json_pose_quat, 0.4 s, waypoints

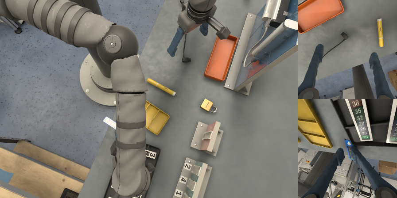R 477 -315 25, -52 33 -79, 6 -90 -42, 17. L 490 57 149, 0 0 -100, -32 -95 0, 124. Camera 602 -312 792, -14 19 -97, 80 60 0
{"right": {"position": [0.477, -0.315, 0.025], "rotation": [0.200, -0.941, -0.089, 0.259], "gripper": 0.017}, "left": {"position": [0.490, 0.057, 0.149], "rotation": [0.000, 0.987, -0.163, 0.001], "gripper": 0.124}}

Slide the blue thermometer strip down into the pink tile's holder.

{"right": {"position": [0.477, -0.314, 0.041], "rotation": [0.198, -0.941, -0.089, 0.258], "gripper": 0.018}, "left": {"position": [0.491, 0.056, 0.148]}}
